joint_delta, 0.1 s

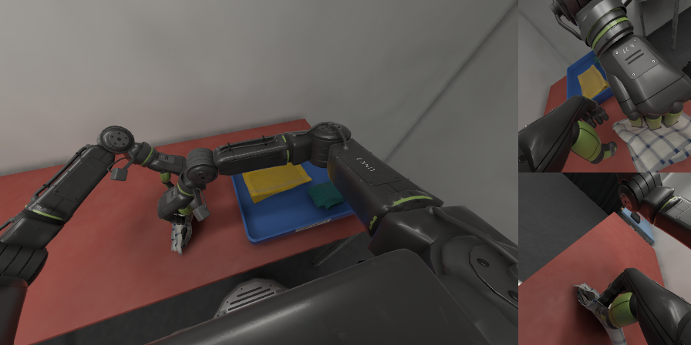R joints 75 12 -91 99 77 -51 -4, 367 128 110, 0 0 -100, -1 100 0, 1, tips 14 33 124, 19 49 125, 5 48 126, -13 47 122, -28 49 109. L joints 58 34 -55 84 94 -83 -49, 475 116 121, -12 2 -99, 3 100 1, 41, tips 15 -19 124, 21 -75 126, 4 -75 126, -13 -74 122, -28 -77 109. Torso joints 465. Base. Camera 97 -21 607, 59 -19 -78, -30 -96 0

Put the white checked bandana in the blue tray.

R500500500500499500501499t504521493i501489495m500493496r500500500l500500500 L508464488437518466479501t500500500i500500500m500500500r500500500l500499500 B500500500
